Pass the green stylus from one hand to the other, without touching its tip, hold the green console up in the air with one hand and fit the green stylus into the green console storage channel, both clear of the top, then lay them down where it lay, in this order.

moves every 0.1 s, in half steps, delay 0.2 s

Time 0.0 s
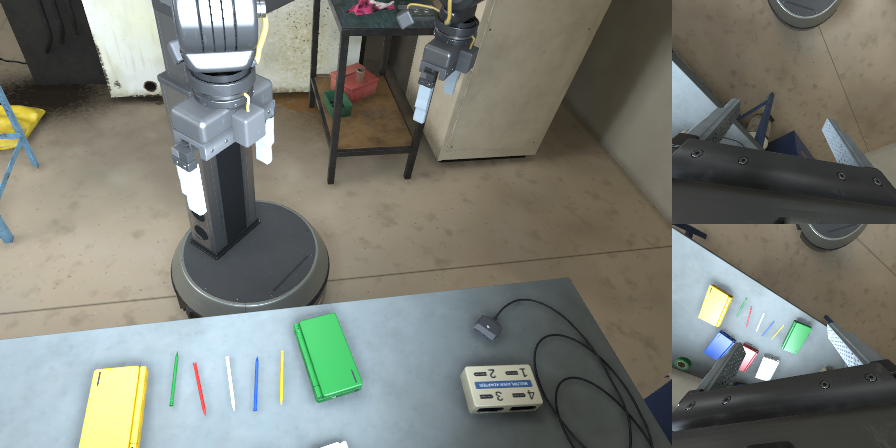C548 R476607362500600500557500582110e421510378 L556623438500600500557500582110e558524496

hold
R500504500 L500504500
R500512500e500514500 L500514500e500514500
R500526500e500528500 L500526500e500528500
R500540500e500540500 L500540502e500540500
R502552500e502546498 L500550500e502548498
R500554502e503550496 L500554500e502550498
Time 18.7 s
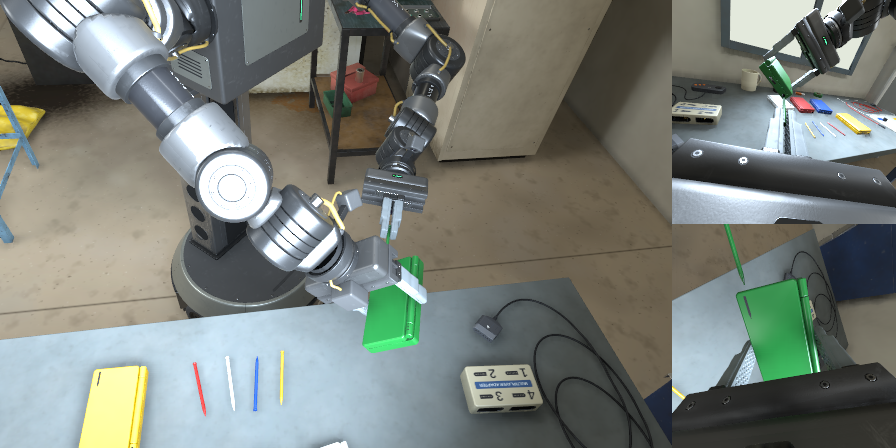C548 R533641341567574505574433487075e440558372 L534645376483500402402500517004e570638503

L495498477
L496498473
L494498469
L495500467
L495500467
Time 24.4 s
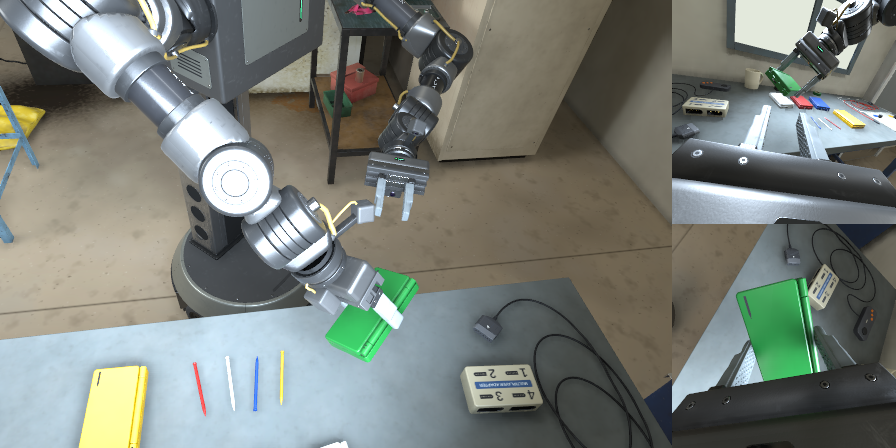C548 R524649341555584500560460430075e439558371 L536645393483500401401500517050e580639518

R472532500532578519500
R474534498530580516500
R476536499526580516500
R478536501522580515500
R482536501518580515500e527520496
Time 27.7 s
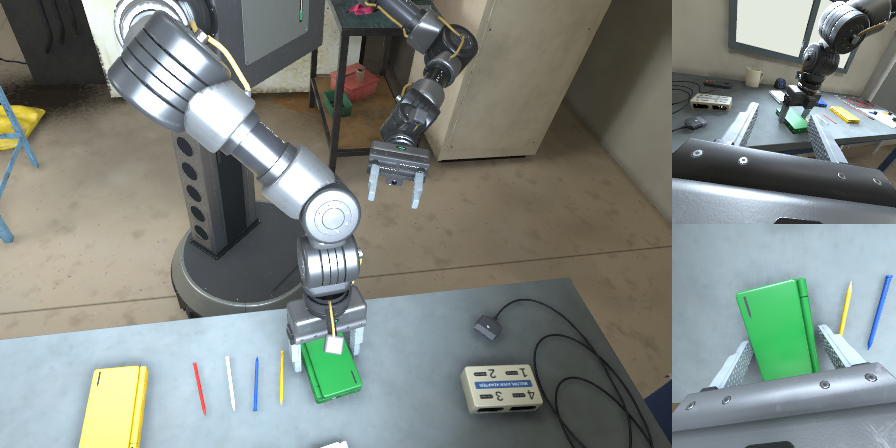C548 R511681340506598484406500467093e460574370 L537645397483500402402500517066e581639520

R488414516
R478404527
R469406536e438446508
R464414541e433458505
R464430541
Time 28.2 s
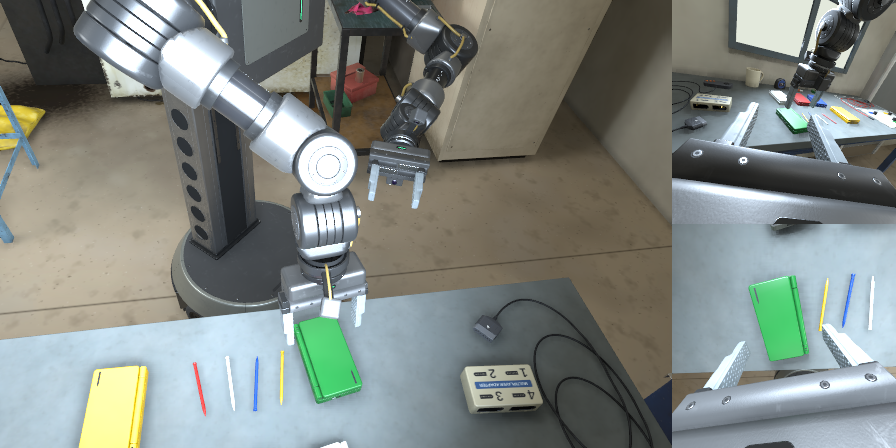C548 R507660346506598483406500467097e451560373 L537645397483500402402500517066e581639520

R471448532
R485472518
L502500500
hold
hold
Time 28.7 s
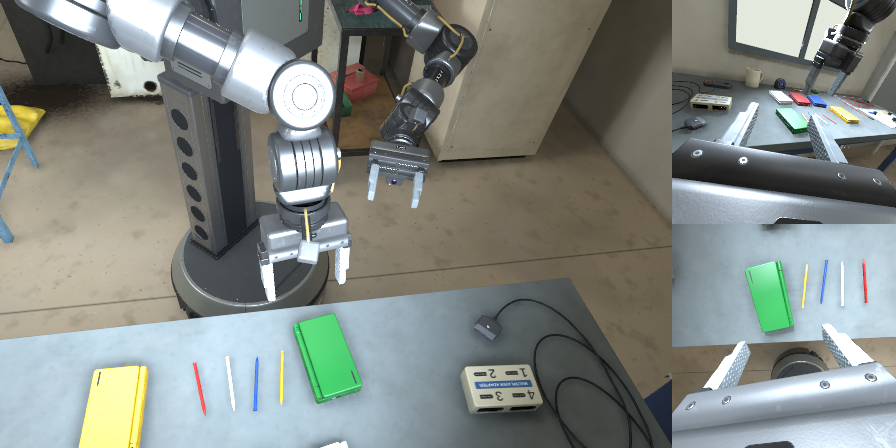C548 R501649352506598483406500467097e442554374 L537645397483500402402500517066e581639520

hold
hold
R500500502
hold
hold
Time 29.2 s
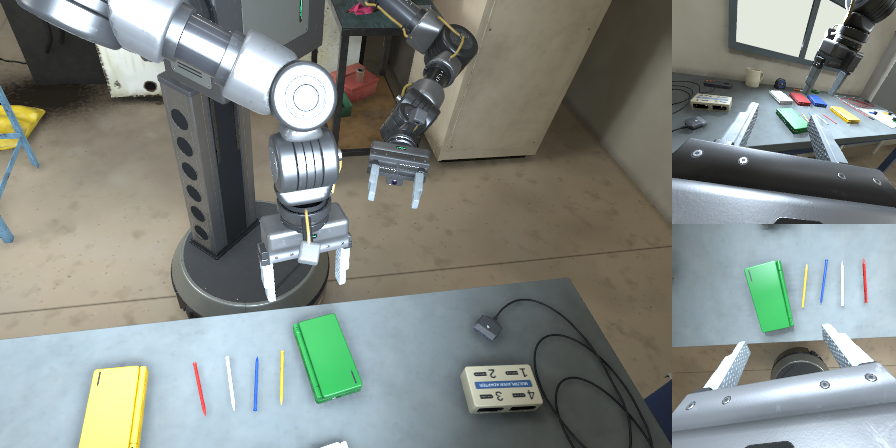C548 R501649352506598484406500467097e442554374 L537645397483500402402500517066e581639520

hold
hold
hold
hold
hold
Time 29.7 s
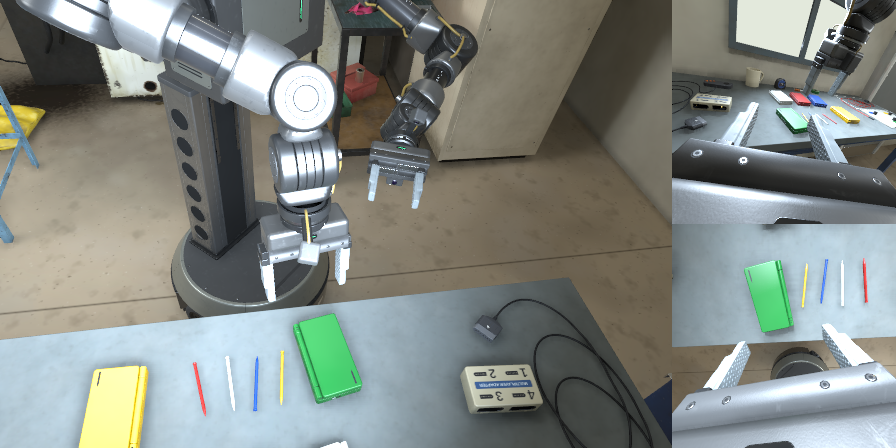C548 R501649352506598484406500467097e442554374 L537645397483500402402500517066e581639520

hold
hold
hold
hold
hold
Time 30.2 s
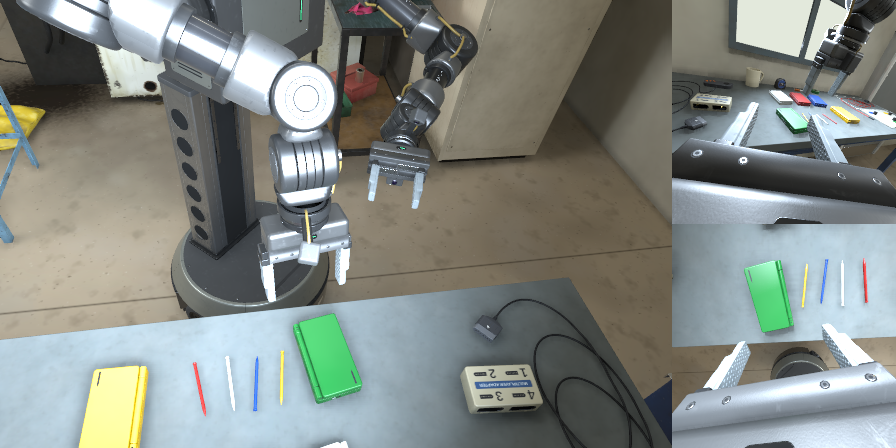C548 R501649352506599484406500467097e442554374 L537645397483500402402500517066e581639520

done
